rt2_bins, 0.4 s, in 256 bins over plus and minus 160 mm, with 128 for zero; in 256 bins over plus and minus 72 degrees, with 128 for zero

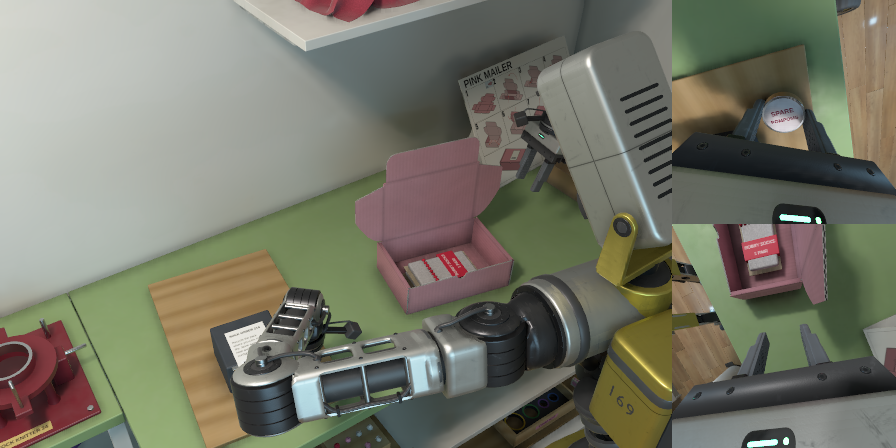R 539 -217 188, 0 31 -95, 100 0 0, 44. L 333 386 25, 0 0 -100, -91 42 0, 54. Base. Camera -439 636 1060, 72 -29 -63, -39 -92 -2

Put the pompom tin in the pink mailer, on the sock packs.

0 128 128 128 128 128 128 153 128 128 163 128 128 128 153 128 128 128
